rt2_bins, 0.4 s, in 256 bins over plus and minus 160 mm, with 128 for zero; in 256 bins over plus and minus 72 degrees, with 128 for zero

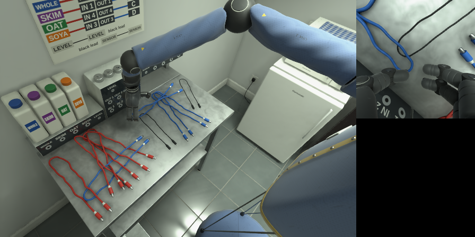R 853 200 52, 1 1 -100, -79 61 0, 23, tips 0 -23 159, 15 22 160, -15 22 160. Base. Camera 219 534 898, 44 -46 -77, -63 -77 10

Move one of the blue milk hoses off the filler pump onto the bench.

0 131 126 117 128 128 121 216 128 128 128 128 128 128 128 128 128 128 128 128
